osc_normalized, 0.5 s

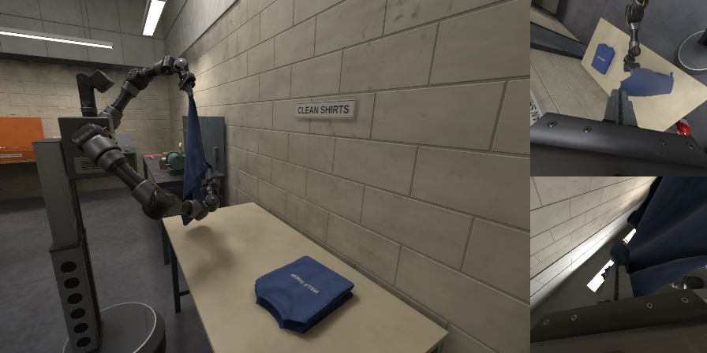R 575 -157 419, 17 76 63, -57 60 -57, 3. L 535 -6 835, 6 -60 -80, -35 74 -58, 4. Base. Camera 203 -1465 722, 48 85 -24, 87 -49 2

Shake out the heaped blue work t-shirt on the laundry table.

[0.025, -0.226, 0.194, -0.165, -0.378, -0.350, 1.00, 0.084, 0.140, 0.004, -0.107, 0.187, 0.284, 0.90, 0.000, 0.000, 0.000]
